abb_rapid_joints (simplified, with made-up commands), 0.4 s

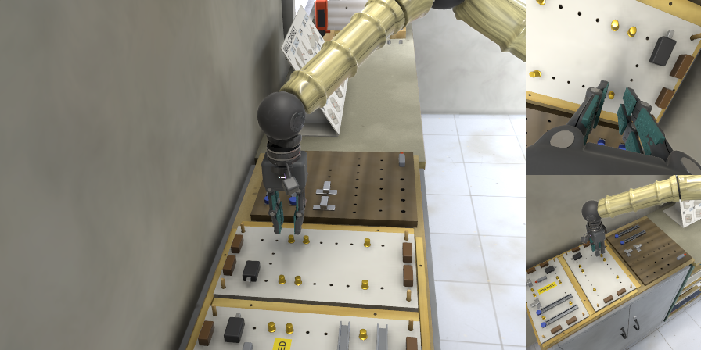R joints 127 24 48 89 -53 -70 -37, 817 -100 98, 1 0 -100, 99 -14 1, 27. Torso joints 546. Base. Camera 770 837 777, 8 -85 -52, -100 -4 -9
MoveAbsJ [127.4,23.7,47.9,88.5,-53.3,-69.9,-36.9], v10, fine, tool0;
g_MoveTo 27.2;
Set_torso [546.1];
Set_base [0.0,0.0,0.0];

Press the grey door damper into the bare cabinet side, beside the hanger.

MoveAbsJ [133.1,33.7,44.6,101.0,-56.8,-69.3,-35.7], v300, fine, tool0;
Set_base [0.1,0.0,0.0];
